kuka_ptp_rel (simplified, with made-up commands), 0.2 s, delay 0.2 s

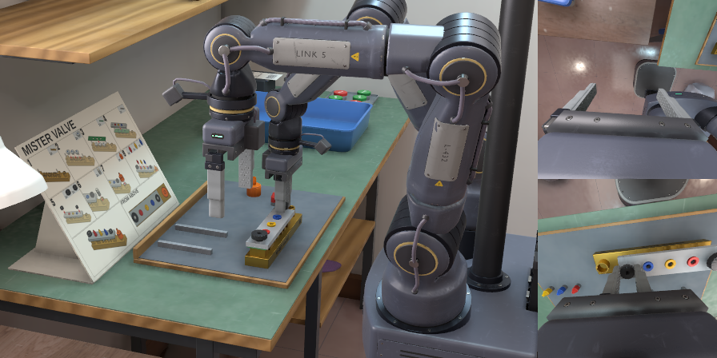R joints -52 49 -67 113 34 46 153, 417 -198 886, 0 0 -100, 3 100 0, 24. L joints -4 -8 -12 95 -21 90 -8, 327 362 1135, 0 0 -100, 0 -100 0, 110. Torso joints 494. Base. Camera -96 1501 1630, 28 -89 -36, -95 -31 2

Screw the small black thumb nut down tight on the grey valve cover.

R: PTP_REL {A1 0.01, A2 0.04, A3 0.00, A4 -0.04, A5 0.07, A6 0.06, A7 0.30}
R: GRIP(35.3)
